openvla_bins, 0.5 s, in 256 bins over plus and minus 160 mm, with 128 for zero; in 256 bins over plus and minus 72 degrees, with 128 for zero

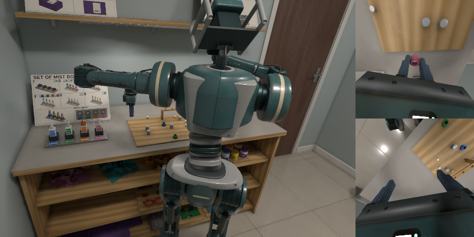R 197 -139 1228, -8 89 44, -98 -14 11, 110. L -267 -30 1255, -7 89 44, 10 45 -89, 25. Base. Camera 663, 8 -89 -44

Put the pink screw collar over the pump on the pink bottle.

128 128 128 128 128 128 255 51 124 79 133 70 100 0 128 128 128
